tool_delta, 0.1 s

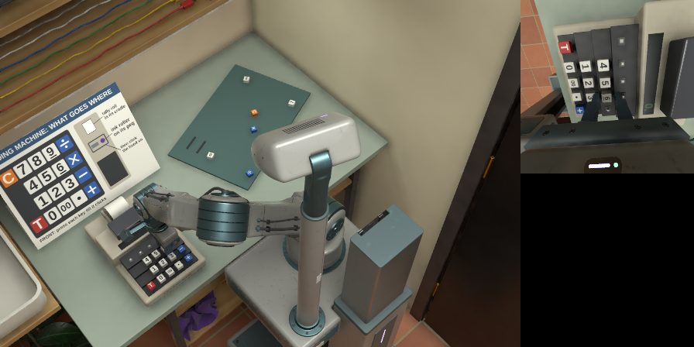R -303 1598 870, 0 100 0, -65 0 76, 28. Base. Camera 1674, -2 82 57, 100 3 0

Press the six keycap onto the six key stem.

R500499500500500500505 B500500500
